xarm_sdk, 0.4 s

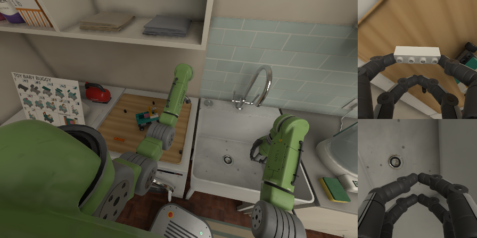R 511 -180 67, 0 0 -100, -99 -13 0, 0, tips 18 -5 146, 18 8 146, -18 7 146, -18 -6 146. L 619 327 105, 3 25 -97, -93 36 6, 57, tips 18 36 146, 18 -37 146, -18 -4 146, -18 6 146. Base. Camera 104 55 683, 57 26 -77, 43 -90 1
right.set_servo_cartesian([510.9, -180.2, 67.1, 179.9, 0.1, -82.3])
right.set_gripper_position(0)
right.move_thumb(18.2, -5.2, 146.3)
right.move_index(18.4, 7.9, 146.3)
right.move_middle(-18.4, 6.6, 145.8)
right.move_ring(-18.4, -6.4, 145.8)
left.set_servo_cartesian([618.8, 327.0, 104.7, 176.4, 14.0, -111.8])
left.set_gripper_position(382)
left.move_thumb(18.0, 35.5, 146.0)
left.move_index(18.4, -37.2, 146.3)
left.move_middle(-18.4, -3.6, 146.0)
left.move_ring(-18.4, 5.6, 145.7)
base.move(0.0, 0.0, 0.0)

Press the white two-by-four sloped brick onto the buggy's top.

right.set_servo_cartesian([511.0, -180.4, 67.0, 180.0, 0.0, -82.3])
right.move_thumb(18.2, -3.1, 145.3)
right.move_index(18.4, 4.0, 145.1)
right.move_middle(-18.4, 3.3, 143.9)
right.move_ring(-18.4, -2.7, 144.2)
left.set_servo_cartesian([561.2, 346.8, 129.3, 180.1, 7.3, -151.2])
left.set_gripper_position(281)
left.move_thumb(18.1, 3.4, 135.2)
left.move_index(18.4, 9.0, 128.4)
left.move_middle(-18.4, 35.5, 115.6)
left.move_ring(-18.4, -32.5, 117.2)
base.move(-0.2, 0.2, 0.0)
